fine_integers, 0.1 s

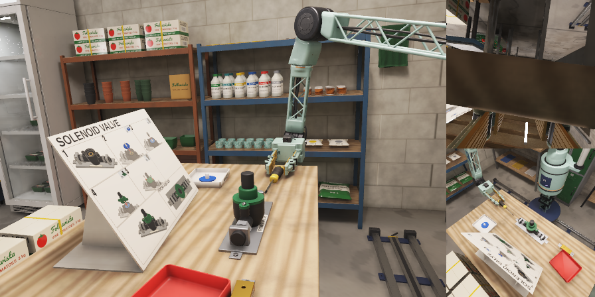R 641 -123 29, 9 99 -7, -100 9 0, 46. Camera 520 949 362, 27 -93 -23, -96 -27 -6
64059,-12349,2862,-11843,13022,11091,4629

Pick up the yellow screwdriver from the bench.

63986,-12287,2062,-11843,13104,11025,4629
